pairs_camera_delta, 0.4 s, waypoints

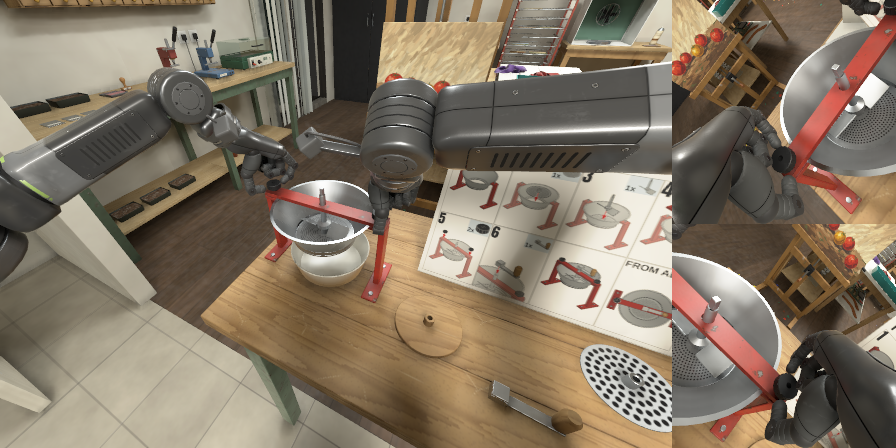R 79 -8 457, 3 76 64, 25 -63 74, 21, tips 16 22 106, 17 71 108, 7 43 70, -10 40 61, -22 40 55. L -130 -72 540, 2 76 65, -77 42 -48, 21, tips 17 -22 107, 17 -73 107, 6 -43 72, -10 -39 62, -21 -40 55. Base. Camera 1280, -2 -76 -65

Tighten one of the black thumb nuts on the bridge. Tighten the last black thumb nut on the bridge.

R: position x=+0 y=-1 z=+1 rotation rx=-1.3 ry=-35.0 rz=-29.4 grip=-3 thumb thumb_x=+1 thumb_y=+3 thumb_z=+0 index index_x=+1 index_y=-3 index_z=+0 middle middle_x=+0 middle_y=+0 middle_z=+4 ring ring_x=+0 ring_y=+0 ring_z=+4 little little_x=+1 little_y=-1 little_z=+4 | L: position x=+0 y=+1 z=-1 rotation rx=-0.8 ry=-34.2 rz=-29.6 grip=-3 thumb thumb_x=+0 thumb_y=-3 thumb_z=+0 index index_x=+0 index_y=+4 index_z=+0 middle middle_x=+0 middle_y=+0 middle_z=+3 ring ring_x=+0 ring_y=-1 ring_z=+4 little little_x=+1 little_y=+0 little_z=+4 | base forward=+0 left=+0 turn_left=+0.0
